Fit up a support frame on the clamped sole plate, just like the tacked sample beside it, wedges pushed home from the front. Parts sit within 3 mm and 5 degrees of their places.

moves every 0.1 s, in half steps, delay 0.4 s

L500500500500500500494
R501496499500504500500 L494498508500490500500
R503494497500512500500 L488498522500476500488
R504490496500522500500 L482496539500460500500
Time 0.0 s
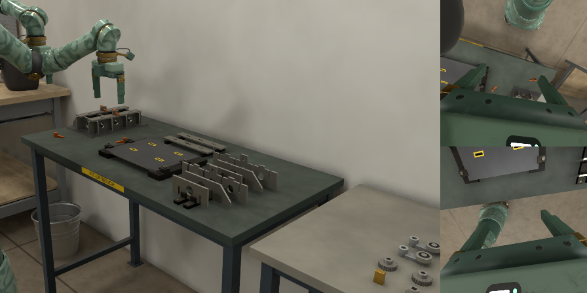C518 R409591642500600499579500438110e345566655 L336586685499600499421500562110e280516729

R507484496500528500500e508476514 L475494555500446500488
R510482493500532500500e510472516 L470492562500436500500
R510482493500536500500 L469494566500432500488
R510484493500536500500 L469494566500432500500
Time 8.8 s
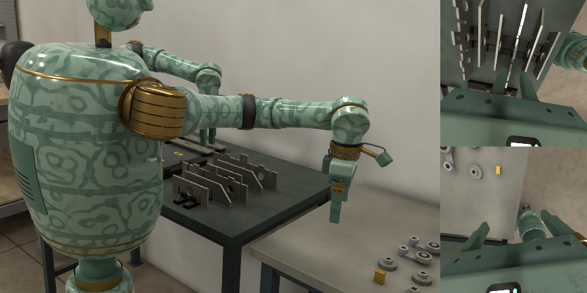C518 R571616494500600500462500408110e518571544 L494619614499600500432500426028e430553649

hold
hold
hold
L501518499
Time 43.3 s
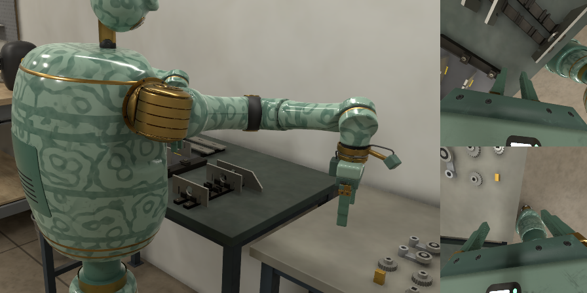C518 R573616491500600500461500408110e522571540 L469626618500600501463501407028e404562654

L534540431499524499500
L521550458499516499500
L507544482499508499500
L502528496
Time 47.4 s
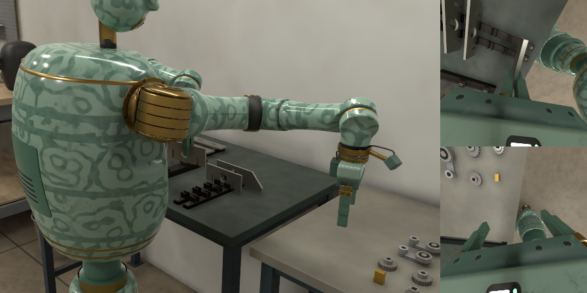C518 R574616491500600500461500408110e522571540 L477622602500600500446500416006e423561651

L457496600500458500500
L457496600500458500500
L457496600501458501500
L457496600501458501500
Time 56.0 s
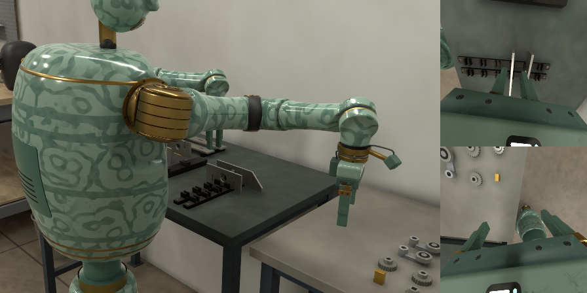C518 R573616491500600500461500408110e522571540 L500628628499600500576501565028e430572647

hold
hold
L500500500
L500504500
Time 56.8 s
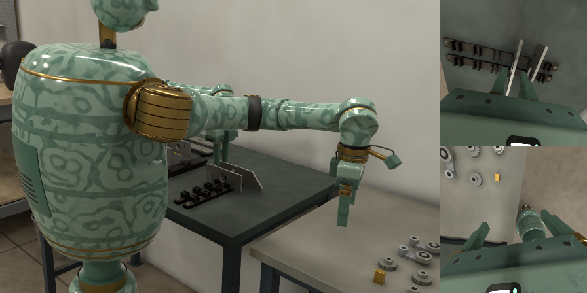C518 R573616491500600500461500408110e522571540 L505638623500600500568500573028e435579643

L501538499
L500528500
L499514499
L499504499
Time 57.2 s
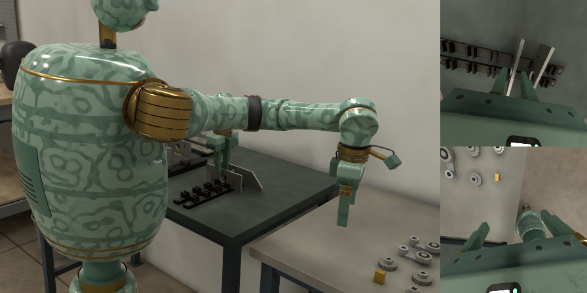C518 R573616491500600500461500408110e522571540 L505647622499600500568500573028e436584640

hold
L500498500500500500472
hold
hold
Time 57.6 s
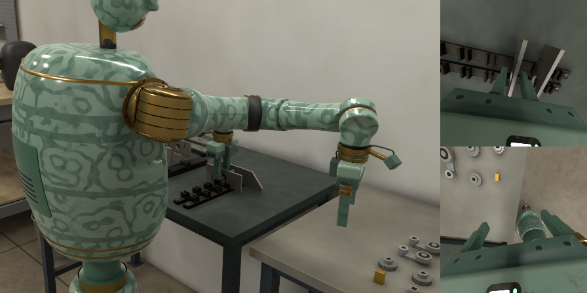C518 R573616491500600500461500408110e522571540 L505651622500600500568500573028e436586639

hold
hold
hold
hold
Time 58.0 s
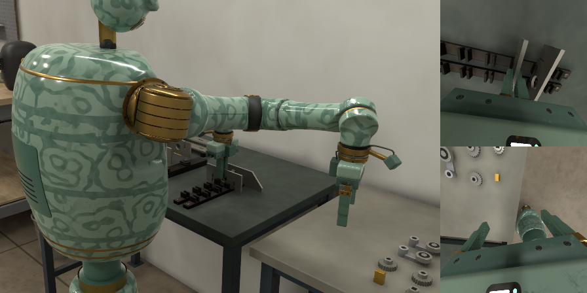C518 R573616491500600500461500408110e522571540 L505651622500600500568500573005e436586639

hold
L499500501
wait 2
L499478501
L499452501
L500420500
L499400501499502499500
L490394510499510499500
L477402525500520500500
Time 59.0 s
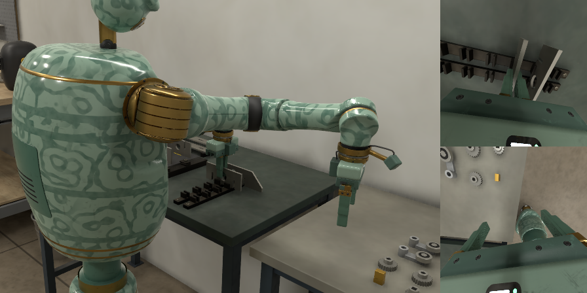C518 R574616491500600500461500408110e522572540 L505648622499600500568501573006e436585640

L455432546500536500500
L438464565500550500500
L429484579500556500500
L426492582500558500500
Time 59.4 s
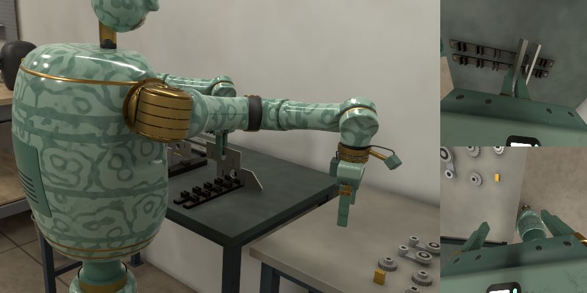C518 R574616491500600500461500408110e522571540 L504628624500600500572500570006e435575644

L428496580501558501500
L426496579501558501500
L428496580501560501500
L428496580500560500500
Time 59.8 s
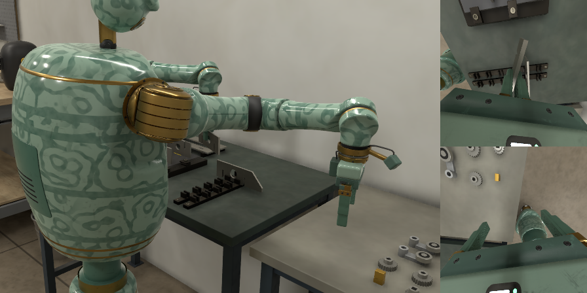C518 R573616491500600500461500408110e522571540 L491622639500600500592500539006e421567650

L428496580500558500500
L428496580500558500500
L426496579501558501500
L429498576501558501500
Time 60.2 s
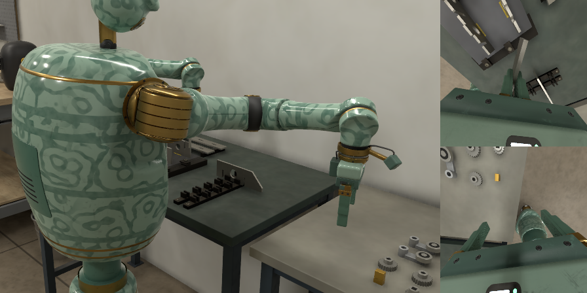C518 R573616491500600500461500408110e522571540 L475622656500600500600500496006e405563654

L436506569500552500500
L446518560500544500500
L468528536503526500500
L488530511501510501500
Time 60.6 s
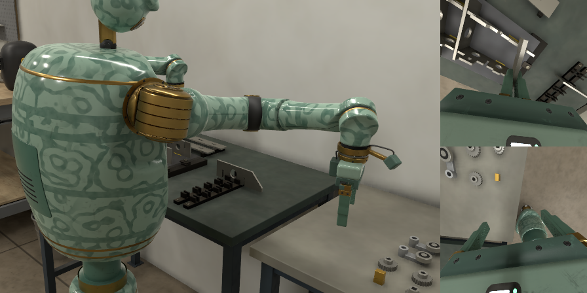C518 R573616491500600500461500408110e522571540 L460622674500600500589500454006e392560653

L499518499
hold
hold
hold
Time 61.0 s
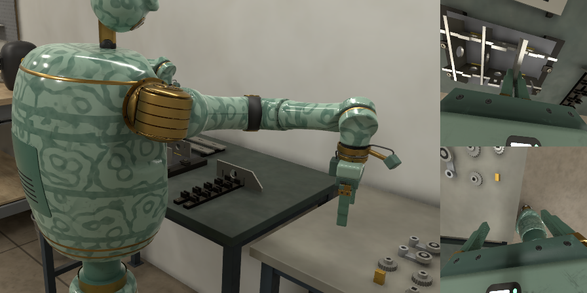C518 R573616491500600500461500408110e522571540 L450627685500600500574500432006e386560652

hold
hold
L500496497
hold
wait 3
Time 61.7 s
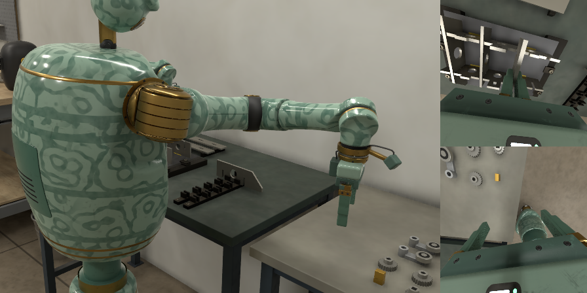C518 R573616491500600500461500408110e522571540 L451629684499600500573500432006e387561652

hold
L501500499
L501506499
L500514500
L500518500
L499520499
L499518499
L499518499
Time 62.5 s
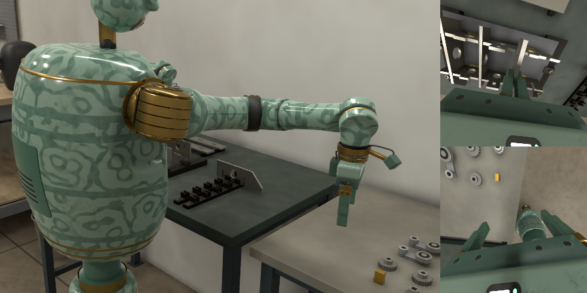C518 R573616491500600500461500408110e522571540 L451630684499600500573500432006e387562652

L500520497
L501520499
L500518500
L499518499
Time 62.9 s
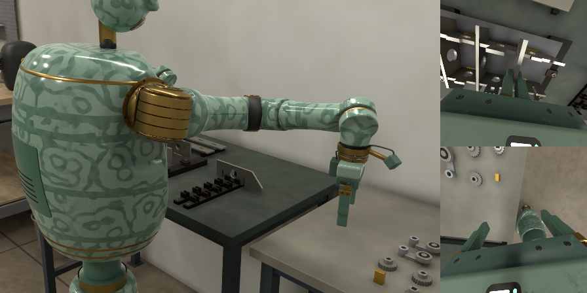C518 R573616491500600500461500408110e522571540 L451634684499600500573500432006e388563652

L499520499
L499520499
L499518499
L499516499
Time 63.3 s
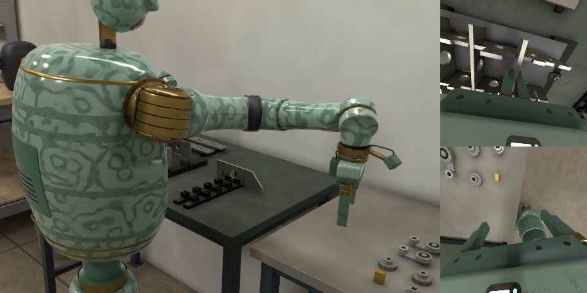C518 R573616491500600500461500408110e522571540 L451639684499600500573500432006e389565652

L499514499
L501506499
hold
hold
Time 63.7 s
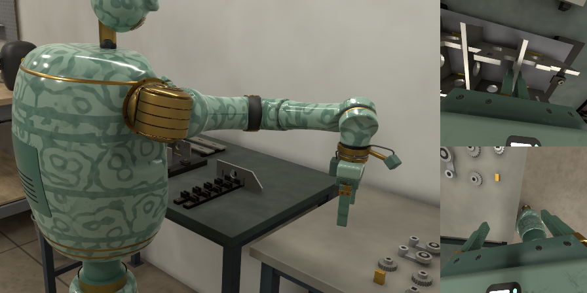C518 R573616491500600500461500408110e522571540 L451644684499600500573500432006e390567652

hold
L500498500
hold
hold
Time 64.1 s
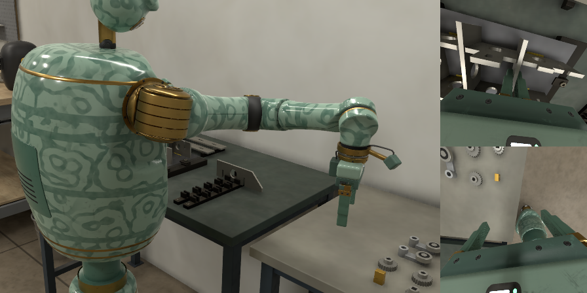C518 R573616491500600500461500408110e522571540 L451646684499600500573501432006e390568652

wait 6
L499498499500500500516
hold
hold
L500500500
L500488500
L499468499
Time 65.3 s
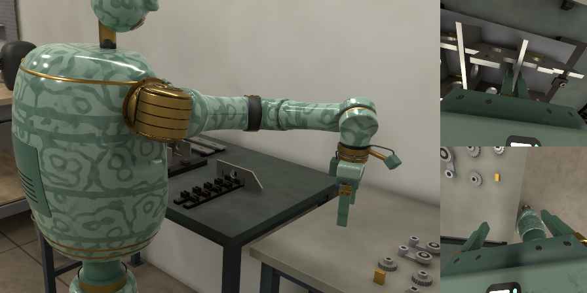C518 R573616491500600500461500408110e522571540 L451646684499600500573500432006e390568652

L503442494500498500500
L509418489500492500500
L529418472500478500500
L556440452500460500500
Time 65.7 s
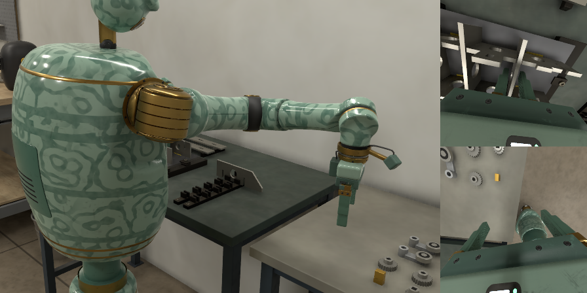C518 R573616491500600500461500408110e522571540 L451644684499600500573500432022e390568652

L578468437500446500503
L585488430499440499500
L586498428497438500500
L586500428499438501500
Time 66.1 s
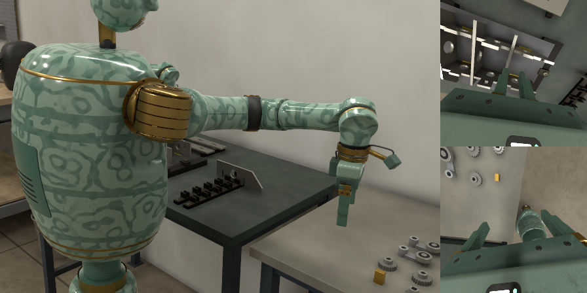C518 R573615491500600500461500408110e522571540 L455629680500600500581500441022e388562653

L588500427500438500500
L586500428499438499500
L585498427499438499500
L585498427500438500500
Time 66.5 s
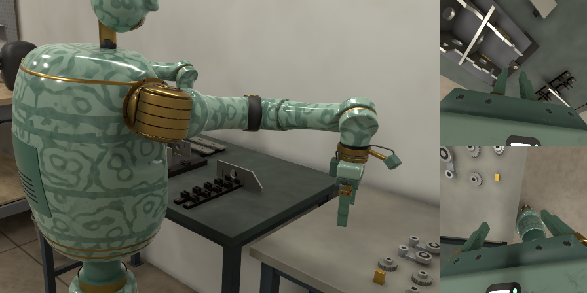C518 R573616491500600500461500408110e522572540 L474626666499600500598500482025e400564654

L586500428501438499503
L588502427501438499500
L579514435499444499500
L565536446499452499500
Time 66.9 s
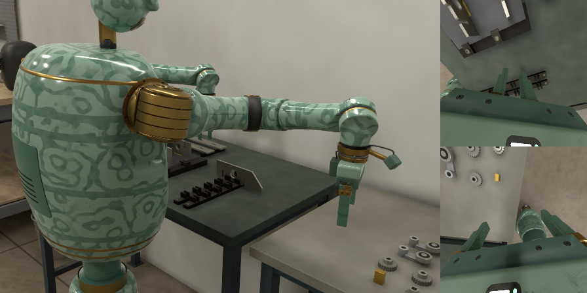C518 R573616491500600500461500408110e522571540 L495626648499600500594501533025e422568650

L543550464501466499500
L522550482501484499500
L506534494
L500516500
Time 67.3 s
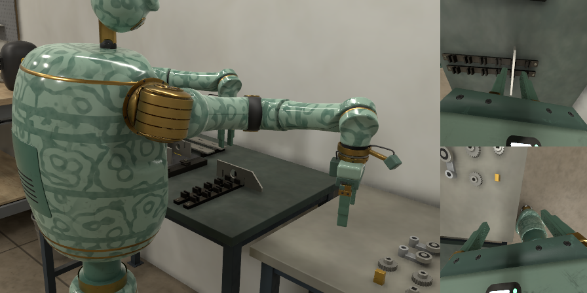C518 R574616491500600500461500408110e522571540 L510629636499600499575501566028e436571644

hold
hold
hold
L497516500
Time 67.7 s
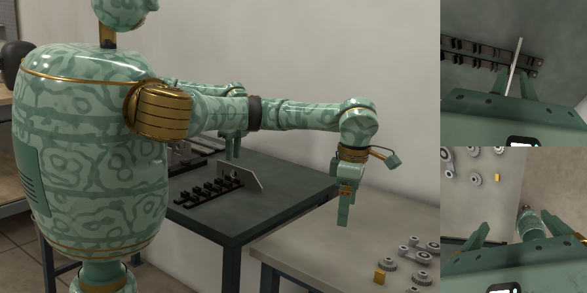C518 R573616491500600500461500408110e522571540 L514638632499600500567500574028e443577639

L497534500
L499544499
L499546499
L499540499
L499530501
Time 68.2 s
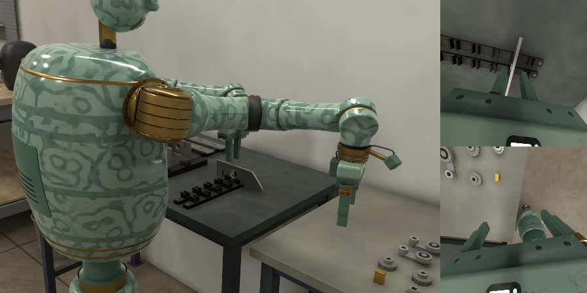C518 R573616491500600500461500408110e522571540 L514639632500600500568500574028e442578638

L499514501
L499504499
hold
L500498500500502500472
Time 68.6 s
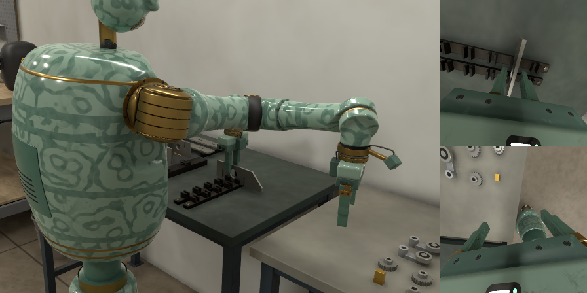C518 R573616491500600500461500408110e522571540 L514649632500600500568500573028e443583636

L500498500
L500498500500500500500
hold
hold
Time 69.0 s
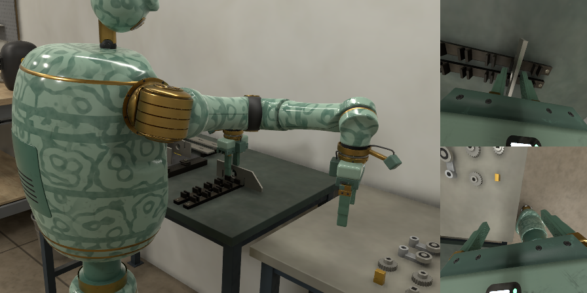C518 R573616491500600500461500408110e522571540 L514651632500600500568500573028e443584636

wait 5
L500476500
L500450500
L500420500
L497400503500502497500
